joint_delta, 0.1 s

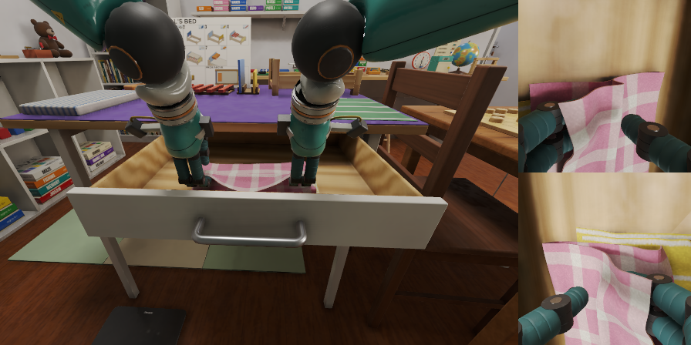R joints 105 45 -91 106 47 -73 -84, 560 -53 724, 50 0 -87, -87 0 -50, 24, tips 0 -21 145, 12 20 146, -12 20 146. L joints 124 53 -120 114 -133 54 111, 550 134 722, 50 1 -86, 86 1 50, 25, tips 0 21 145, 12 -20 147, -12 -20 147. Torso joints 368. Base. Head 3 29. Camera 184 5 917, 88 4 -48, 5 -100 0

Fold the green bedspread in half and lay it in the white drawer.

R500501501504505498500505t500497500i500503500m500503500 L502501500500511497493505t500503500i500498500m500497500 B500500500 E500499
